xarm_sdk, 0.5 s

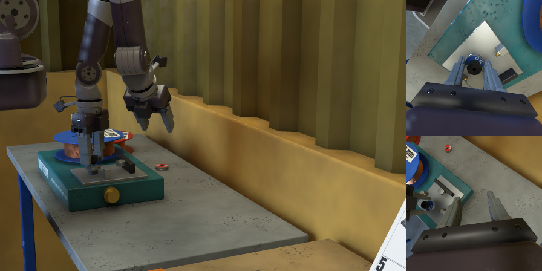R 419 -31 217, 42 49 -76, 75 -66 -1, 54. L 294 126 110, 0 1 -100, 80 59 1, 40. Base. Camera -93 -1454 527, 40 89 -22, 91 -41 0
right.set_servo_cartesian([418.8, -30.7, 216.9, -179.5, -40.1, 48.5])
right.set_gripper_position(492)
left.set_servo_cartesian([294.1, 125.6, 110.2, 179.7, -0.2, 126.5])
left.set_gripper_position(363)
base.move(0.0, 0.0, 0.0)

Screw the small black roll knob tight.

right.set_servo_cartesian([418.8, -30.7, 217.0, -179.5, -40.1, 48.5])
left.set_servo_cartesian([294.2, 125.7, 109.8, 180.1, 0.4, 189.1])
base.move(-0.1, -0.1, 0.0)
